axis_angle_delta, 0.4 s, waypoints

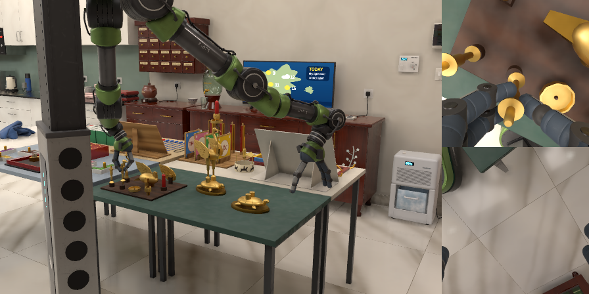R 629 -258 939, 0 0 -100, 100 0 0, 126, tips 0 -75 146, 12 74 147, -12 74 147. L 238 645 834, -5 3 -100, 80 -60 -6, 2, tips 0 11 145, 12 -8 146, -12 -9 147. Base. Camera -312 -1371 1377, 46 86 -21, 88 -47 1

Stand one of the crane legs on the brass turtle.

right position: 0.0 -0.1 0.0; rotation: 0.72 -0.69 0.00 0.1
left position: 5.6 -6.2 4.6; rotation: 0.93 -0.31 0.20 0.4; gripper: 0.0; thumb: 0.0 -0.8 -0.4; index: 0.0 0.6 -0.3; middle: 0.0 0.9 -0.4
base: 0.0 0.0 0.0
